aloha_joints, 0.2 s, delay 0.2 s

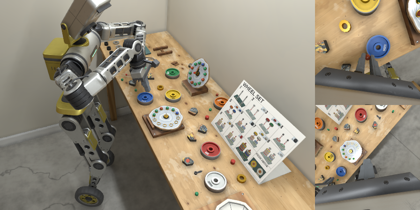R joints 126 56 -96 113 -78 97 65, 417 -236 341, 29 -4 -96, -14 -99 0, 0. L joints 76 43 -86 128 -108 90 70, 347 122 101, 12 -2 -99, -24 -97 -1, 14. Torso joints 462. Base. Camera 541 -1175 1088, -6 74 -66, 99 10 2
[1.329, 0.755, -1.498, 2.233, -1.880, 1.569, 1.221, 0.13, 2.201, 0.974, -1.678, 1.968, -1.355, 1.690, 1.130, 0.00, 0.462, 0.000, 0.000, 0.000]

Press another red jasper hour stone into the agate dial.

[1.359, 0.396, -1.528, 1.932, -1.887, 1.559, 1.205, 0.00, 2.203, 0.974, -1.677, 1.965, -1.352, 1.692, 1.129, 0.00, 0.461, 0.000, 0.000, 0.000]
